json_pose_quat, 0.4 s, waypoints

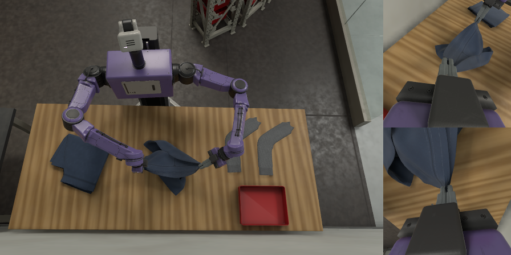R 541 -25 931, 3 0 -100, 100 -8 3, 5. L 566 297 992, 29 -76 -58, -94 -35 0, 3. Base. Camera 792 180 2274, -32 6 -94, 7 100 4
{"right": {"position": [0.541, -0.025, 0.931], "rotation": [0.012, 0.735, 0.678, 0.012], "gripper": 0.005}, "left": {"position": [0.566, 0.297, 0.992], "rotation": [0.260, 0.729, -0.508, 0.377], "gripper": 0.003}, "base": [0.000, 0.000, 0.000]}

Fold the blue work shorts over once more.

{"right": {"position": [0.543, -0.031, 0.981], "rotation": [0.032, 0.734, 0.677, 0.031], "gripper": 0.004}, "left": {"position": [0.566, 0.295, 1.013], "rotation": [0.262, 0.731, -0.502, 0.381], "gripper": 0.000}}
